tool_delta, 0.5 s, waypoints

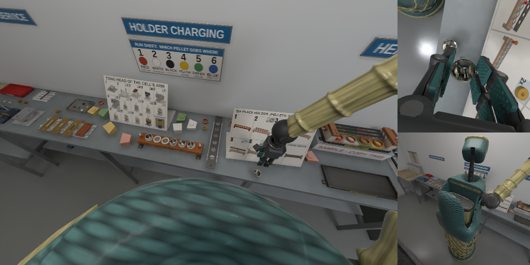R 316 656 311, 2 100 -1, 21 0 98, 34. Base. Camera 1637, 0 81 59, 100 0 0

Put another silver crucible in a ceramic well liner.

R689516479500500500495 B500500500
